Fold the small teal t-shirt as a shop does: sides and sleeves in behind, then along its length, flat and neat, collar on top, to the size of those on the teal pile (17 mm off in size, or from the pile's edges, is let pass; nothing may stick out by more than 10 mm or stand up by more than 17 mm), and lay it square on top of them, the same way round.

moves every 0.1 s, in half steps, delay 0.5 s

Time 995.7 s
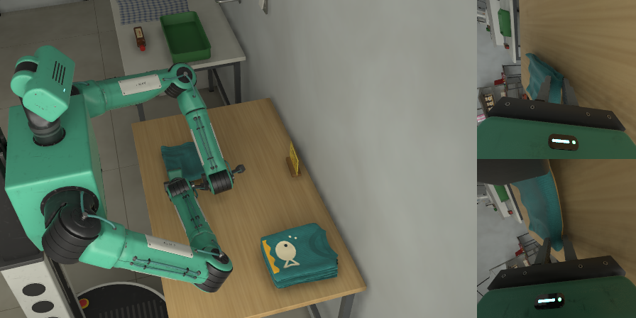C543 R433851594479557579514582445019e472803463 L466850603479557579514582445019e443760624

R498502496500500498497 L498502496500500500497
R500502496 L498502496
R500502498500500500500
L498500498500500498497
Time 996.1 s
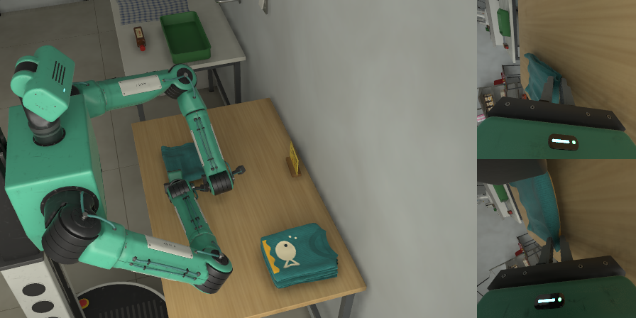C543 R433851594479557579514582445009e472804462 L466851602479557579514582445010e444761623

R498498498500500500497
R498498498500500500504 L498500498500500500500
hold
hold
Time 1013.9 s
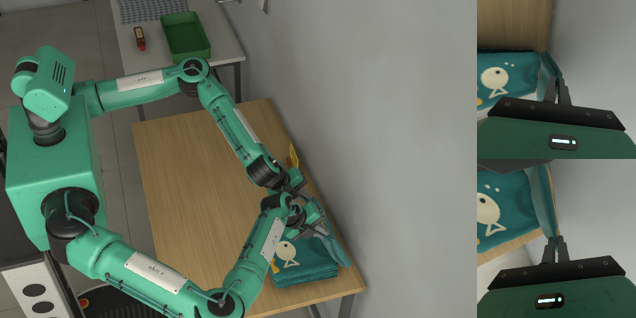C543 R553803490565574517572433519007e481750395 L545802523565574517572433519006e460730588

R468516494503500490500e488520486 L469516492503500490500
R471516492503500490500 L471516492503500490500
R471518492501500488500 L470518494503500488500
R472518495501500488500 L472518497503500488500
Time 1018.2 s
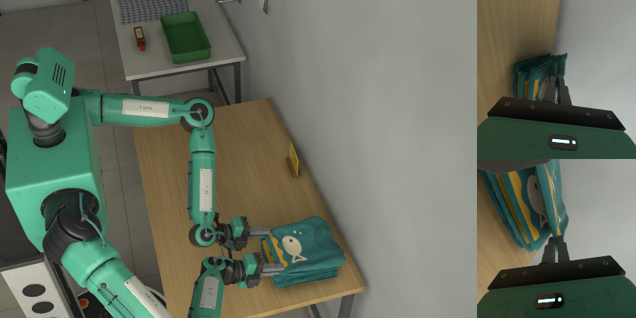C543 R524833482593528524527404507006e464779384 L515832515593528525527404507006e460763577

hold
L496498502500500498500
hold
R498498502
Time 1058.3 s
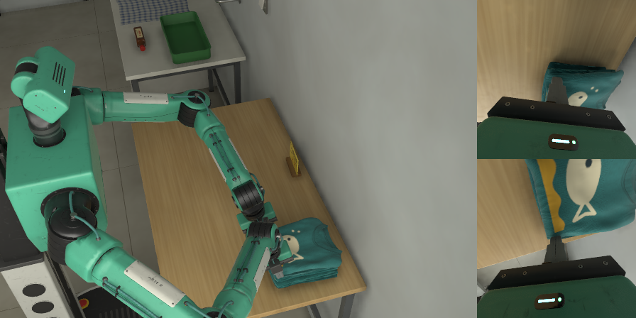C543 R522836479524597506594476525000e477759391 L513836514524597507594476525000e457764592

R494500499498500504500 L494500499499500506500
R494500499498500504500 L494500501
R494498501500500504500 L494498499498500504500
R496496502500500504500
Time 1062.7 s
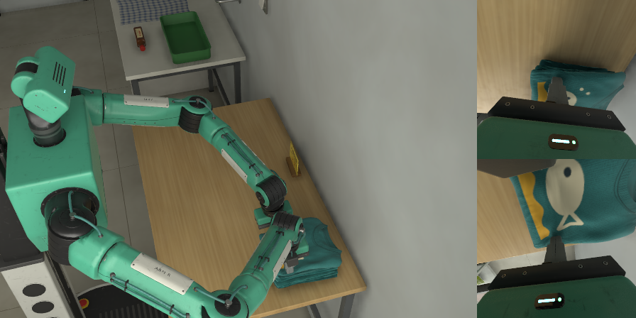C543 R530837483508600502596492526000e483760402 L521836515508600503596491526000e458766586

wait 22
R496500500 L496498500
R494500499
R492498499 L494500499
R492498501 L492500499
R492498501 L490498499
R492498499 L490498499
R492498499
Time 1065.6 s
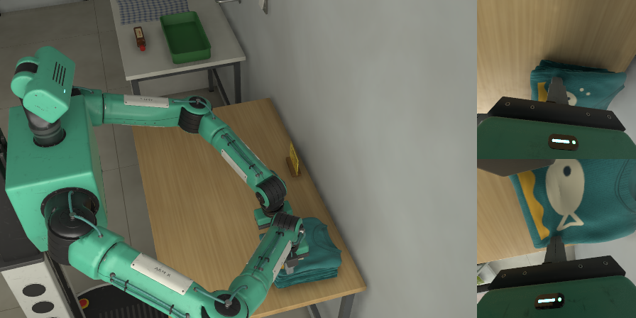C543 R530838483508600502596492526000e483760401 L521836515508600503596491526000e458766586

R492498499 L492500501
R492498499 L492500499
R492498499 L492500499
R492498499 L492498499
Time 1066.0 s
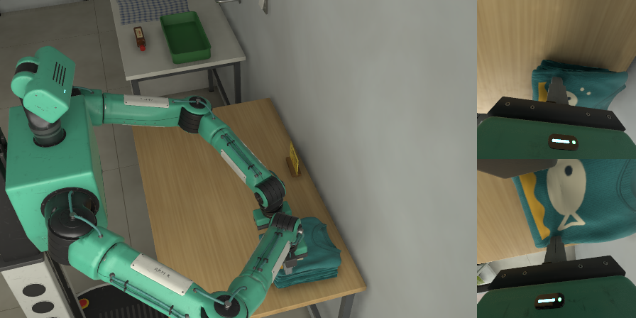C543 R529837482508600502596492526000e482760401 L520836515508600503596491526000e458766586

R492498499
L494498501
hold
hold
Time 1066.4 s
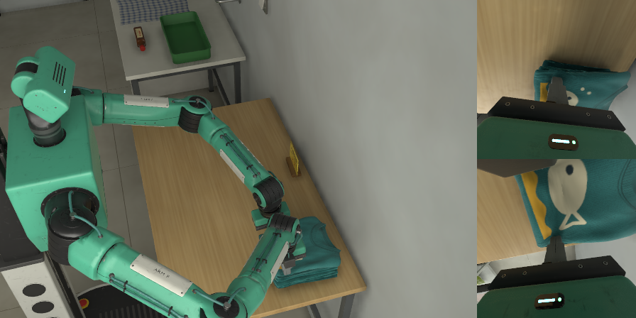C543 R528837482508600502596492526000e482760400 L519837515508600503596491526000e458766587

hold
hold
hold
hold
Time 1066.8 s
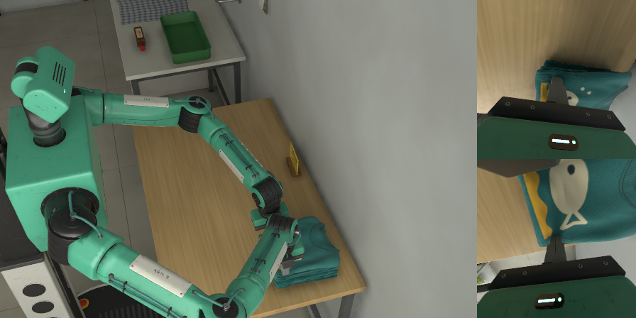C543 R527837482508600502596492526000e482760399 L518836514508600503596491526000e458766587

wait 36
R498494502 L498494500
R498490502 L498490500e502490496
R498484502 L498486502
R498482500500500498500 L498482502
R498480500 L498480504
R498478500 L498478504500500498500
R500478500500500498500 L500478504
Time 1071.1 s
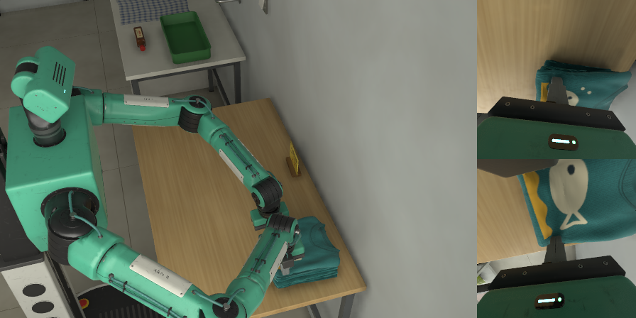C543 R527837482508600502596492526000e482759399 L518836514508600503596491526000e458765587

R504478500 L502478504500500496500
R512478499500500496500 L509480511501500494500
R525478497503500492500 L517480522501500492500
R543480495503500490500 L530478536501500492500
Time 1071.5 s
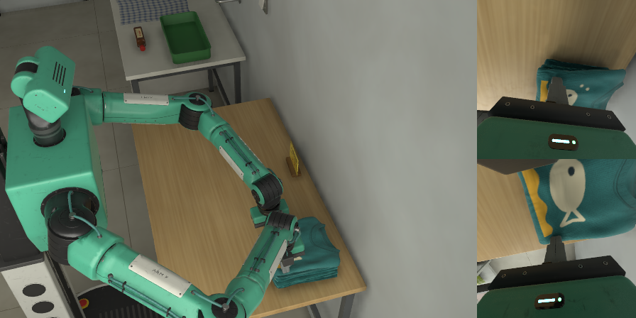C543 R527833481509600502596491526000e482758398 L518832515509600503596491526000e458763588

R559480493501500490500 L541478545503500490500
R569482494501500490500e512488518 L548482550503500490500
R569488494503500490500 L550490548503500490500
R569496494503500490500 L552498549503500490500e500494502
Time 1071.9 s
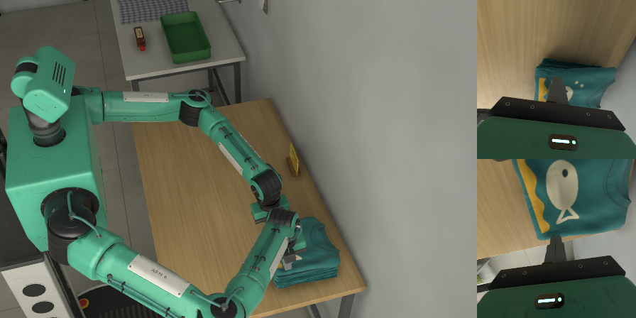C543 R530829481512599503596488525000e481756398 L521828517512599503596487525000e458761590

R567504496503500490500 L551504546503500490500e500496498
R567512498501500488500 L551512545501500490500e501504494
R563518500501500488500 L547520540501500490500
R550520500503500490500 L540522533503500490500
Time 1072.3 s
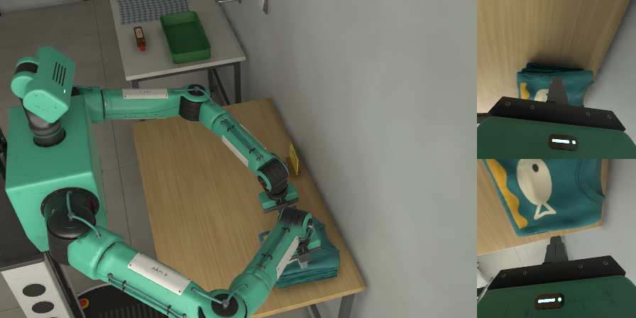C543 R544826480518598505595481525000e483754400 L531825526519598505595481525000e458759593

R538518503503500490500 L529522524503500490500
R524516503 L519520512
R511516505 L509518507
R505516505 L506516503500500498500
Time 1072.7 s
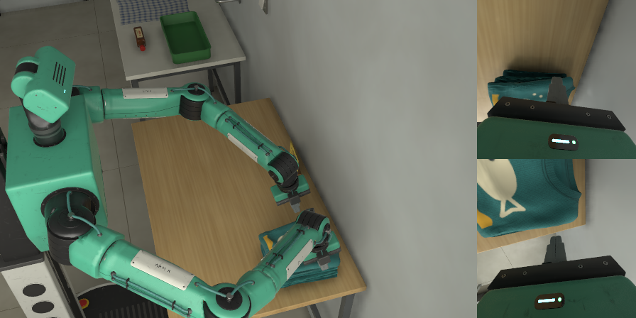C543 R558829479525597507593474525000e485756405 L542828535525597507593474525000e458759593

R504516502 L504518500
R502514504 L502516500
R500514504 L500514500
R498512504 L500510500
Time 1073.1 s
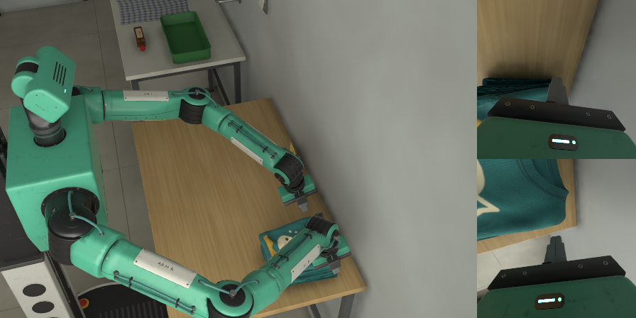C543 R565833479529595508592470525000e486759408 L547833538529595508592470524000e458762591

R498508504 L498510498
R497502506 L498504498
R497498506 L498500496
R495498507 L498496496
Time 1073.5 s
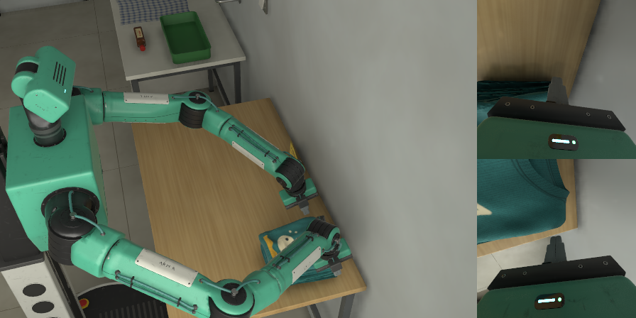C543 R566837480529595508592470525000e486761410 L548837538529595508592470524000e458764589

R495496507 L499496494
R495496509 L499498494
R497496510 L499498492
R495498511 L499498492
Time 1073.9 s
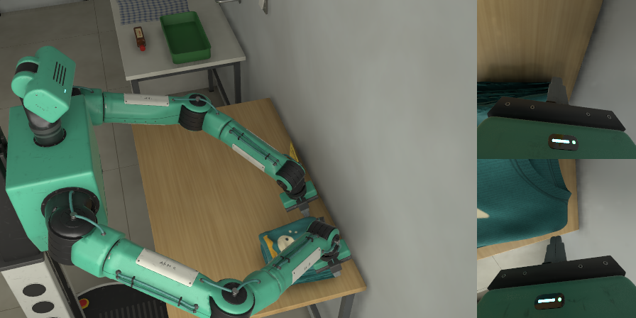C543 R566838480529595508592470525000e487762410 L549838538529595508592469524000e458765587

R495496511 L501496490
R495496511 L501496488
R495496511 L499496488
R492496513 L499496490
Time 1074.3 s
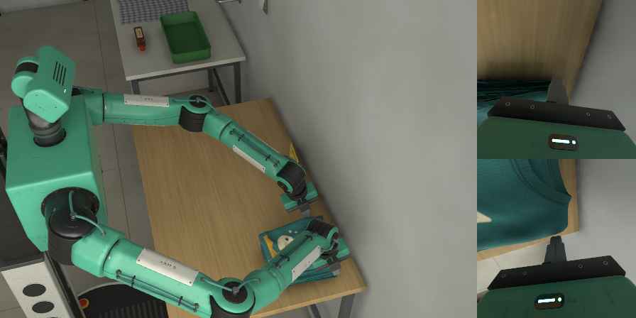C543 R565838482529595508592470525000e487762411 L549838536529595508592469524000e459765586

R492496513 L499496490
R494496513 L501496488
R495496511 L501496488
R495494511 L499494490
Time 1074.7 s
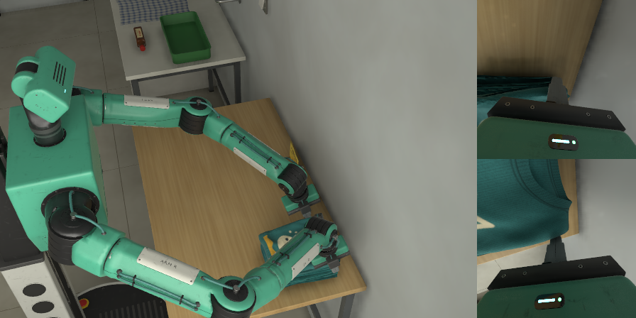C543 R565838484529595508592470525000e487762412 L550838533529595508592469524000e459765583

R495494509 L499494492
R497496510 L499494492
R497496508 L499496494
R495496507 L498496496
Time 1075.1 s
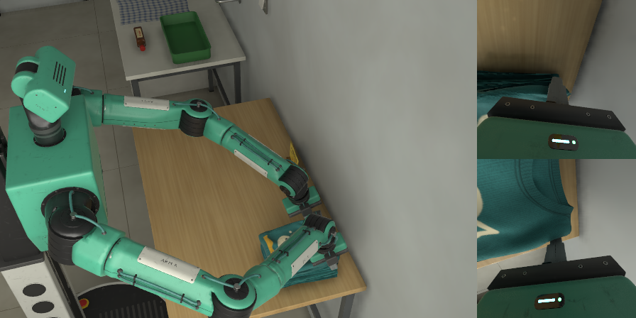C543 R564838487529595508592470525000e488762414 L550838531529595508592469524000e459765580

L498496498
R498498504
R498498502 L498498500
hold
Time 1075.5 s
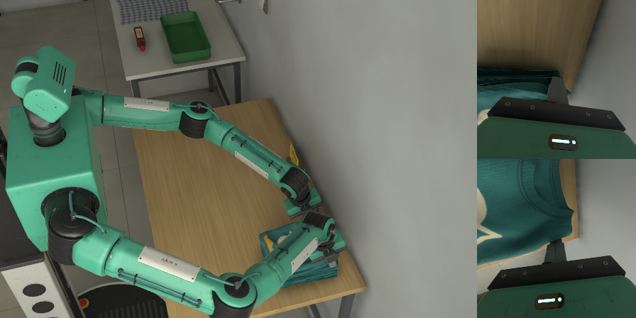C543 R563837488529595508592470525000e488762415 L551837529529595508592469524000e460765578

hold
hold
hold
hold
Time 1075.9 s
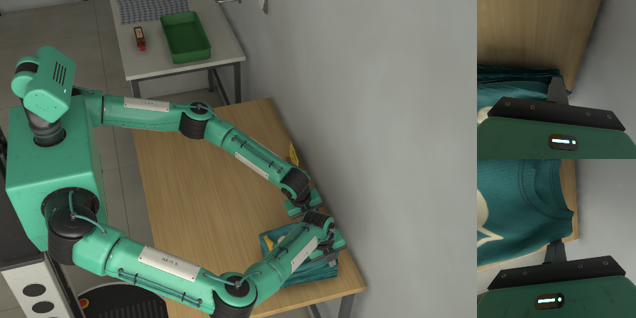C543 R563837489529595508592470525000e488762415 L551837528529595508592469524000e460765577

hold
L496498503
R498498498 L495498505
R498498496 L495498507
R498496496 L495496507
R498496496 L495496507
R499496494 L495496507
R499496492 L495498507
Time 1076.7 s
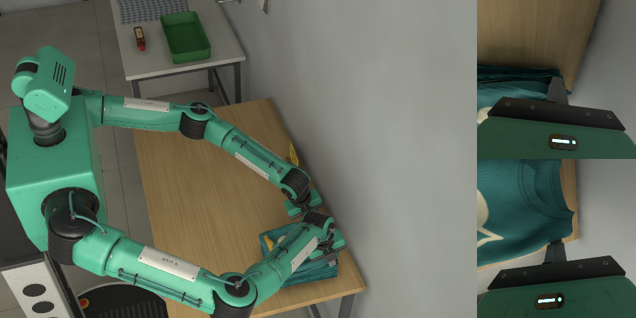C543 R563837489529595508592470525000e488762415 L551837529529595508592469524000e460765578

R499496492 L493496509
R499496492 L493496511
R499496492 L495496511e502494502
R499494492e502492500 L495494511
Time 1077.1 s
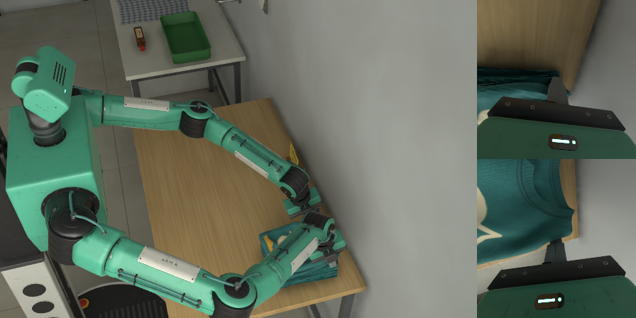C543 R564837487529595508592470525000e488762414 L551837530529595508592469524000e460765579

R499492490e502492500 L493490511
R499486488500502498500 L490486513
R497480488 L492480513500500498500
R497472488500500498500 L493474511
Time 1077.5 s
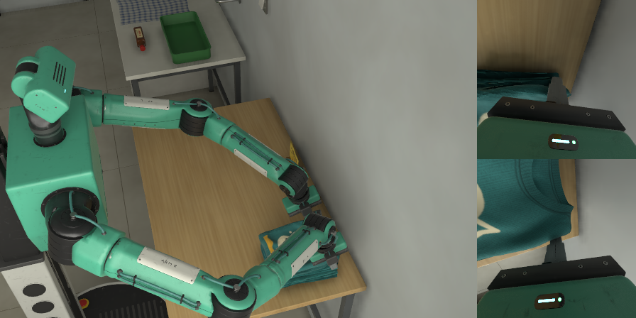C543 R564837485529595508592470525000e487762413 L550837532529595508592469524000e459764582

R497468492500500498500 L493470507500500498500
R494464497500500496500 L494464503500500496500
R492460503501500494500 L496458498501500494500
R491456507501500494500 L497454492501500494500
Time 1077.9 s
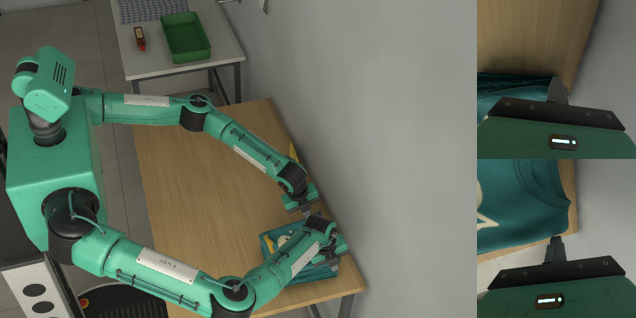C543 R564835483530595508592469524000e487760410 L549834534530595508592469524000e459762586

R491454511501500494500 L497452488501500494500
R488452513503500494500 L498452486503500494500
R488454513503500494500 L498452486503500494500
R488458513500500496500 L498456486500500496500
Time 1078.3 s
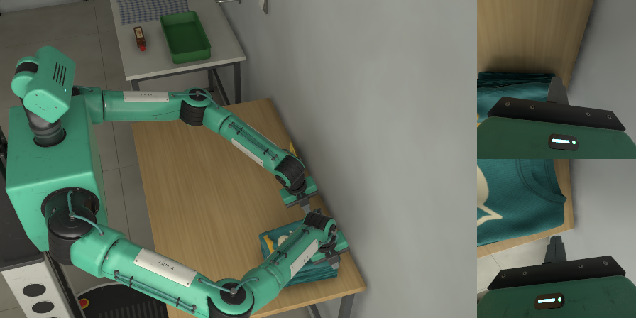C543 R564828482533594509591466524000e486757407 L548827535533594509591466524000e459759589

R490458515500500496500e504480502 L500458486500500496500
R490462515500500496500 L500464486500500496500e506478487
R490466515500500496500 L500466486500500496500
R490470513500500496500 L500468486500500496500
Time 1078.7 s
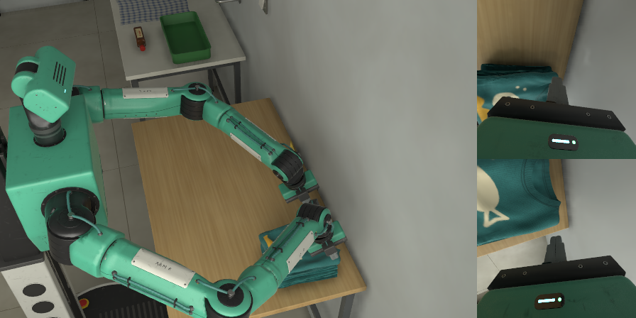C543 R562819484536593510590462523000e486754405 L548818532536593510590462524000e460754589

R490472513500500496500 L498474486500500496500
R492474513500500496500 L499474488500500496500
R492478513 L499476490
R492482513500498498500 L499482492500500498500
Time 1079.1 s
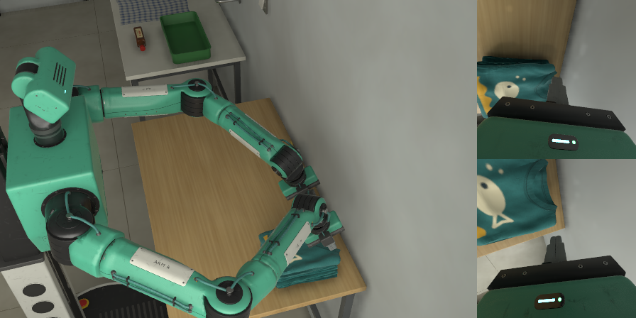C543 R561811487539591510589460523000e486750404 L549810529539592511588460524000e461749588

R493484511 L499486494
R495490505500500498500 L498490496500500498500
hold
hold
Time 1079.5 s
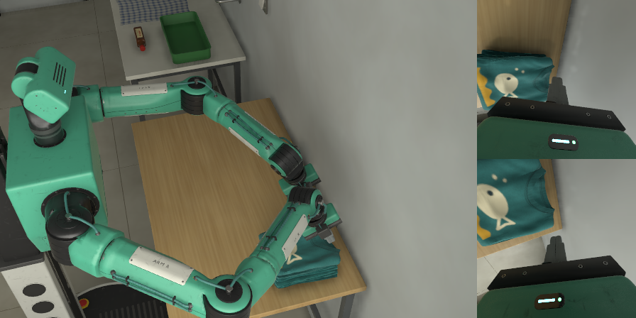C543 R559806489541590511587457523000e486749405 L549805525541591511588458523000e461747587

hold
R488498499500500500507 L486498500500500498507
R478496495500500498509 L476498499500500496509
R469496492500500496500 L468498498
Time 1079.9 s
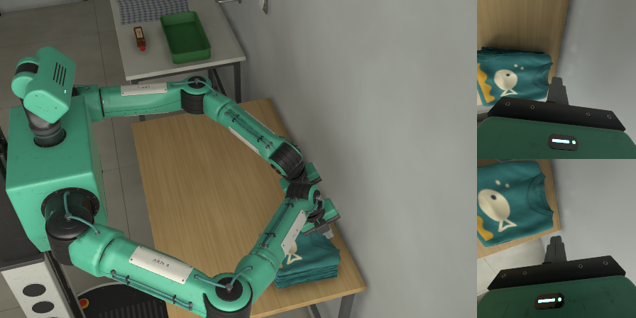C543 R559805490542590511587456523000e486748405 L550804524542590511587457523000e461746586

R465498490501500494507 L464498498500500496507
R461500487503500494500 L458498495503500494500
R457500487503500494508 L454500494503500494508
R452500484501500494500 L450500496501500494500e496498520
R450500484501500494509 L446500495501500494509e496494520
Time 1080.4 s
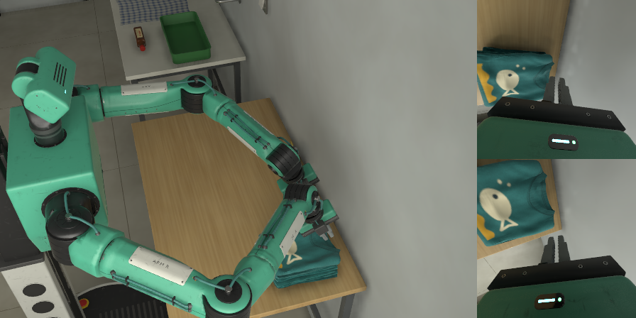C543 R556805490543590511587456523008e485748402 L547804524543589511586455523008e461746589

R446502483501500492500 L442502495501500492500
R442506479501500492509e476504465 L438504494503500492509
R442502477503500492500 L438502494503500492500
R438504476503500492510 L434506494503500492510
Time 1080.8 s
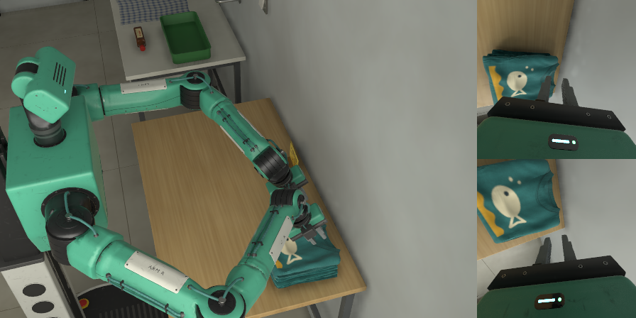C543 R548805487547587513585452522023e481749395 L538804523547588513585452522023e460746594

R438506478503500490500 L432508494501500492500
R440508479501500490506 L434506494501500490506
R438510476501500492500 L434510496503500490500
R438512476501500492505 L434512494503500492505e500502498
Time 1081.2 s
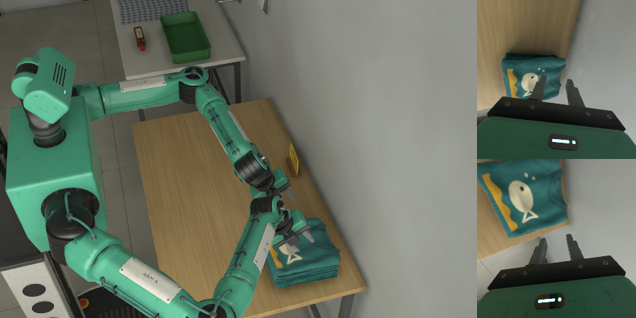C543 R537806482552585514582447522041e475749387 L527804522552584514582446522041e458745598

R440516477503500492500 L436516494503500492500
R442520477503500492505 L438518494503500492505
R444522477501500492500 L438522496501500492500
R448522478501500492505 L442524497501500492505
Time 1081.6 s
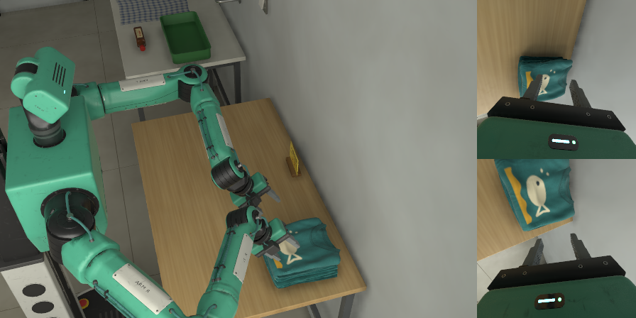C543 R525807477557581515578441521057e468751379 L513806520557580515578441521057e457747601

R452524478501500492500 L446524497503500494500
R454524480501500492503 L450524498503500494503
R458522481501500494500 L454524498501500494500
R462522483503500494503 L456524499501500494503
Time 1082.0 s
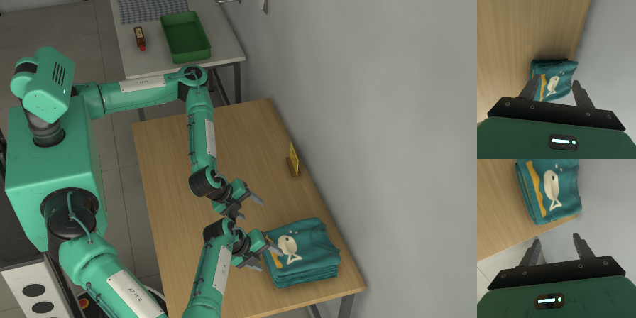C543 R513811472562577517574436520067e461753372 L500810519562577517574436519067e457749601

R467520486503502494500e483502488 L462520499503498494500e504512486
R469518488500500496500 L466518498
R475514489500500496500 L472514499500500496500
R479512491 L478512501
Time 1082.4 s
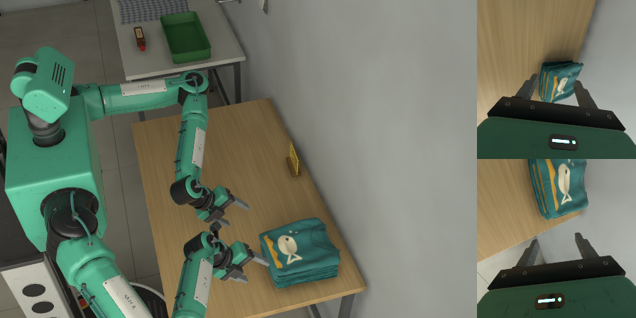C543 R503816467566573518571432519075e455756367 L489815518566573517571432519075e457754599

R486506496500500498500 L486506502500500498500
R494500499500500500503 L494500501500500498503
hold
L498498502500500500500
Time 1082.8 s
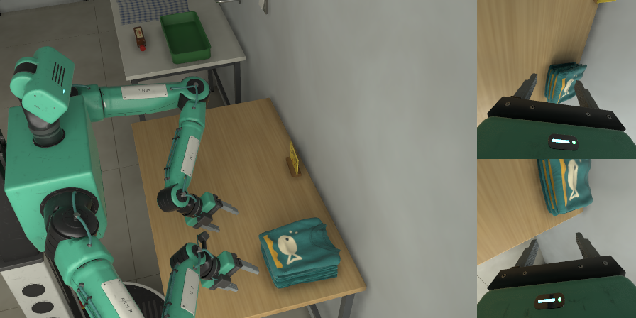C543 R497821464568571518568429518078e451756365 L482820517568571519568429518078e458757596

hold
R498498502
hold
hold
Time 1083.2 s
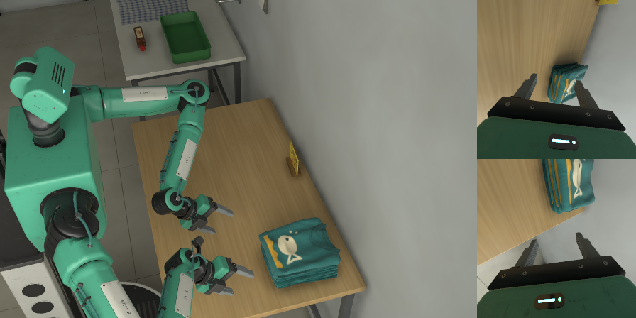C543 R495822463569570519568429518081e450757364 L480821518570569518567428518081e458758596

hold
hold
L500500500
hold
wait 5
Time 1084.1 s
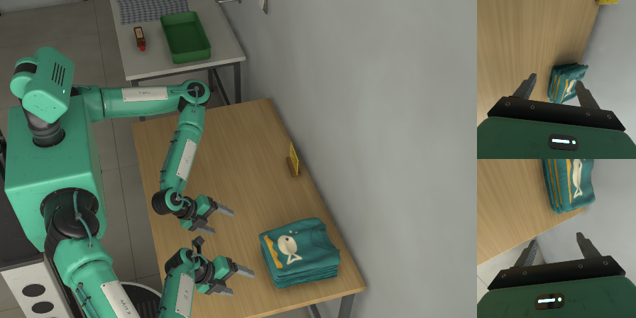C543 R495822463569570519568429518081e450757364 L480821518569570518567428518081e458758596

hold
hold
hold
hold
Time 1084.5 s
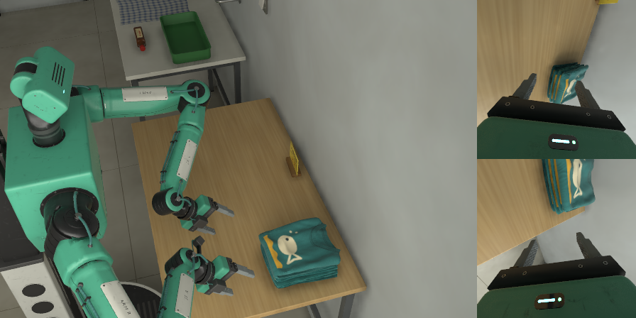C543 R495822463569570519568429518081e450757364 L480821517569570518567428518081e458758596

hold
hold
hold
hold
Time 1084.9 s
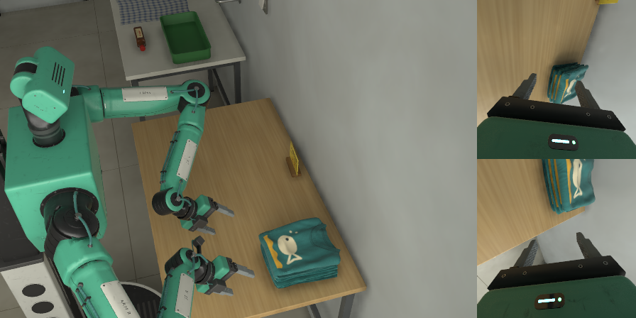C543 R495822463569570519568429518081e450757364 L480821517569570518567428518081e458758596

done
